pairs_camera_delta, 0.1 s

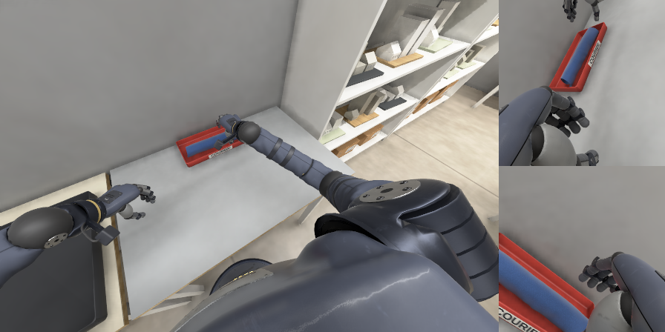R -103 -141 718, -20 23 95, -51 -85 10, 71, tips 15 4 124, 21 90 125, 4 90 125, -13 90 122, -28 92 108. L -319 126 513, 3 51 86, -27 83 -48, 30, tips 15 -24 124, 21 -70 126, 4 -69 125, -12 -70 122, -28 -72 109. Base. Head -29 54. Camera 652, 0 -59 -81

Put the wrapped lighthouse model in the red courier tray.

R: position x=+13 y=+5 z=-13 rotation rx=-0.4 ry=+0.1 rz=-0.1 grip=-1 thumb thumb_x=+0 thumb_y=+0 thumb_z=+0 index index_x=+0 index_y=+0 index_z=+0 middle middle_x=+0 middle_y=+1 middle_z=-1 ring ring_x=+0 ring_y=+0 ring_z=+0 little little_x=+0 little_y=+0 little_z=+0 | L: position x=-1 y=+0 z=+0 thumb thumb_x=+0 thumb_y=+0 thumb_z=+0 index index_x=+0 index_y=+0 index_z=+0 middle middle_x=+0 middle_y=+0 middle_z=+0 ring ring_x=+0 ring_y=+0 ring_z=+0 little little_x=+0 little_y=+0 little_z=+0 | base forward=+0 left=+0 turn_left=+0.0 | head pan=-0.1 tilt=-0.2
